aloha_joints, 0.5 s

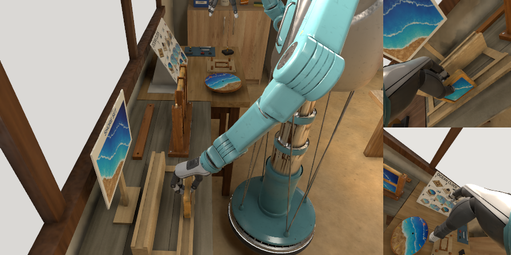R joints 14 19 -1 137 18 -111 15, 390 -261 393, 0 0 -100, 100 0 0, 96, tips 15 -12 123, 21 106 124, 4 106 125. L joints 29 72 -92 85 -30 -24 132, 323 501 98, 5 1 -100, -97 -25 -5, 9, tips 15 -35 124, 21 -59 125, 4 -59 125. Torso joints 520. Base. Camera 146 1018 761, 23 -75 -62, -96 -29 0
[0.514, 1.262, -1.600, 1.476, -0.530, -0.427, 2.298, 0.10, 0.015, -0.035, 0.124, 0.021, -0.059, 0.125, 0.004, -0.059, 0.125, 0.253, 0.332, -0.010, 2.393, 0.321, -1.939, 0.266, 1.00, 0.015, -0.012, 0.123, 0.021, 0.106, 0.124, 0.004, 0.106, 0.125, 0.520, 0.000, 0.000, 0.000]

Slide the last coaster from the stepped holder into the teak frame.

[0.659, 1.497, -1.615, 1.803, -0.188, -0.469, 1.951, 0.00, 0.017, -0.052, 0.117, 0.020, -0.047, 0.121, 0.004, -0.051, 0.122, 0.252, 0.332, -0.009, 2.393, 0.322, -1.939, 0.266, 1.00, 0.015, -0.012, 0.123, 0.021, 0.106, 0.124, 0.004, 0.106, 0.125, 0.520, 0.000, 0.000, 0.000]
